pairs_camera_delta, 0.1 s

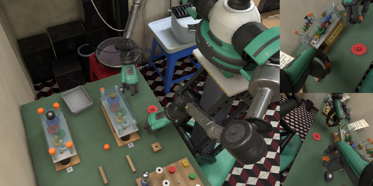R -30 -15 1359, 1 64 77, 16 76 -63, 13, tips 15 34 123, 23 60 124, 5 64 125, -10 43 56, -22 42 51. L 68 155 1219, 1 63 77, 100 -1 -1, 14, tips 15 -33 123, 24 -62 125, 6 -62 125, -10 -43 56, -22 -42 51. Base. Camera 1085, 0 -63 -77

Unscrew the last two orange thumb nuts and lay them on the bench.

R: position x=+0 y=+11 z=+13 rotation rx=+0.0 ry=+5.6 rz=+7.7 grip=-13 thumb thumb_x=+1 thumb_y=+22 thumb_z=-9 index index_x=-1 index_y=-8 index_z=-3 middle middle_x=+0 middle_y=-15 middle_z=-7 ring ring_x=+0 ring_y=+0 ring_z=+0 little little_x=+1 little_y=-1 little_z=+1 | L: position x=+0 y=+11 z=+13 rotation rx=+0.0 ry=+5.6 rz=+7.7 grip=-14 thumb thumb_x=+3 thumb_y=-22 thumb_z=-8 index index_x=-3 index_y=+13 index_z=-5 middle middle_x=+0 middle_y=+10 middle_z=-4 ring ring_x=-1 ring_y=+0 ring_z=-1 little little_x=+1 little_y=+1 little_z=+1 | base forward=+0 left=+0 turn_left=+0.0
